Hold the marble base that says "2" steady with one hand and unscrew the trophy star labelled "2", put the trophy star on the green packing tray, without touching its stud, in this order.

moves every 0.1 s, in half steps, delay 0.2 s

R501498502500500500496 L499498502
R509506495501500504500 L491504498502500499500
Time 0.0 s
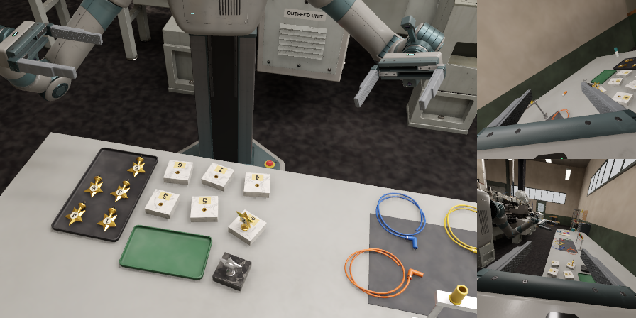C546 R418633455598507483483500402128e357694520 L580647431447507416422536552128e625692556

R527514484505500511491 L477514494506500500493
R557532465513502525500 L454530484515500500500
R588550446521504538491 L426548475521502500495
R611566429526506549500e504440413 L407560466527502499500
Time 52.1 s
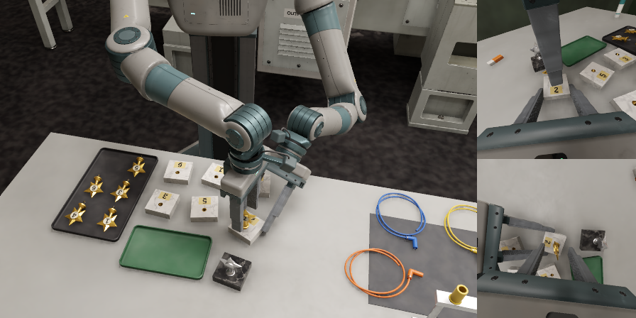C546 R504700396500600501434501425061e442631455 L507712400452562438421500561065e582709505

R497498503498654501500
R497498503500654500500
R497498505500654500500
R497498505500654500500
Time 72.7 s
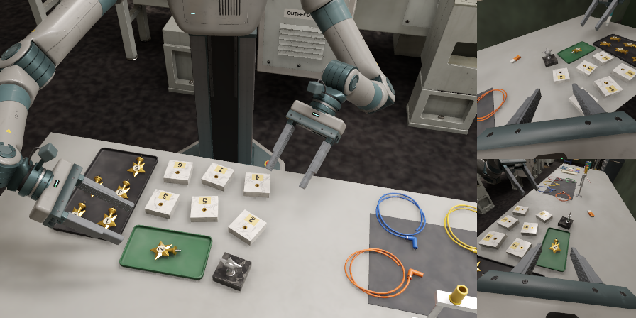C546 R441689383579561494493500400073e373650471 L527692417452562438421500561082e603700512

hold
hold
hold
hold
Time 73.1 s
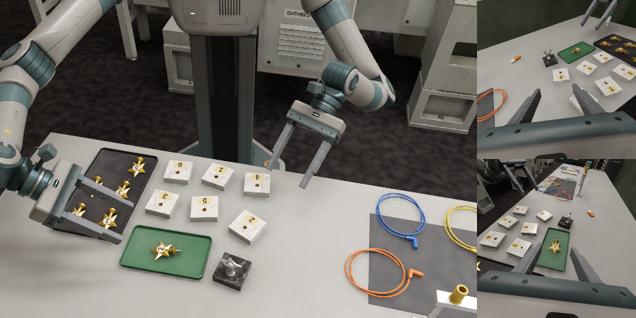C546 R441689383579561494493500400073e373650471 L527692417452562438421500561082e603700512

hold
hold
hold
hold
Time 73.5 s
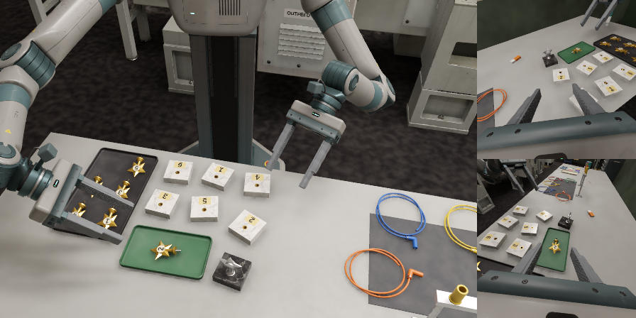C546 R441689383579561494493500400073e373650471 L527692417452562438421500561082e603700512

done
